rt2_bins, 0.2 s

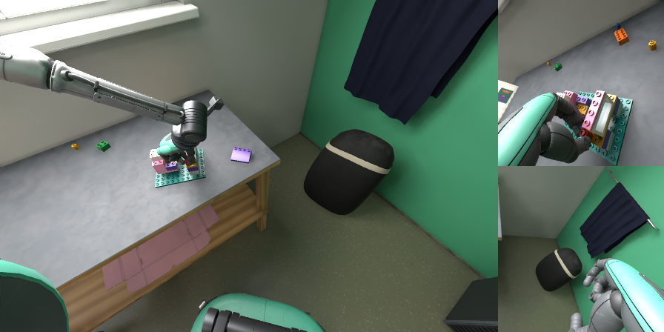R 380 -298 355, 1 0 -100, 100 0 1, 28, tips 16 17 107, 16 76 108, 7 43 74, -10 40 66, -22 40 59. L 491 294 76, 2 1 -100, -28 -96 -2, 6, tips 15 -36 124, 24 -58 126, 6 -57 125, -10 -43 56, -22 -42 51. Base. Head 12 40. Camera 174 17 509, 59 16 -79, 20 -98 -5

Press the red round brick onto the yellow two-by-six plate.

0 128 128 128 128 128 128 181 128 128 128 128 128 128 128 128 128 128 128 128 128 128 128 128 128 128 128 128 128 255 128 128 128 128 128 128 128 128 128 128 128 128 128 128 128 128 128 128 128 128
